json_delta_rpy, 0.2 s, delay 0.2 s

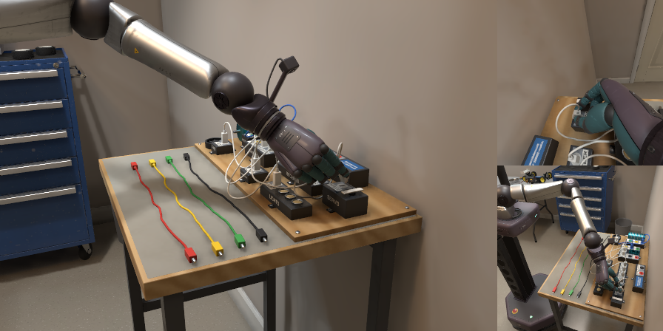R 713 -192 895, 75 -4 -66, -10 -99 -6, 0, tips 9 36 124, 17 55 125, 7 45 65, -10 42 58, -22 41 52. Base. Camera 265 -842 1190, 36 87 -34, 92 -39 -2

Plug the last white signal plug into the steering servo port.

{"arm": {"position": {"x": 0.5, "y": 0.0, "z": 1.7}, "rotation": {"roll": 0.1, "pitch": 0.3, "yaw": 0.0}, "middle": {"middle_x": 0.0, "middle_y": -0.1, "middle_z": 1.1}}}
